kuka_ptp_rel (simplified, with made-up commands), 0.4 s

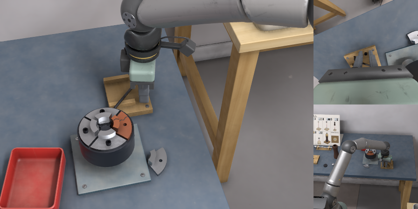R joints 24 43 -23 83 18 58 -36, 502 -379 31, 0 0 -100, 27 96 0, 18. Torso joints 470. Camera 638 256 768, -16 -62 -77, -97 24 1

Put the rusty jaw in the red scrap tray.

PTP_REL {A1 -4.03, A2 -3.18, A3 -3.30, A4 -2.11, A5 0.06, A6 5.88, A7 12.66}
GRIP(23.8)
